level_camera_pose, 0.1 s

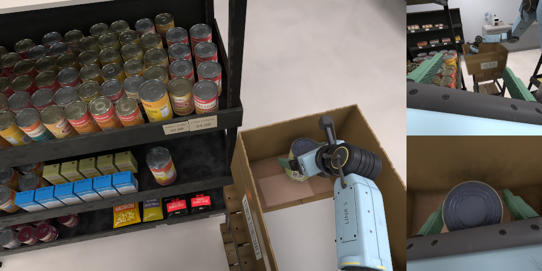R 219 688 353, -22 82 53, 92 -1 39, 100. L -441 357 255, 100 7 3, 1 31 -95, 110. Camera 1675, -5 85 52, 100 6 0
R555672338478582553592499539100 L390589314600507503501531405110

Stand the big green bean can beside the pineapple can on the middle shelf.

R555672338478582553592499539060
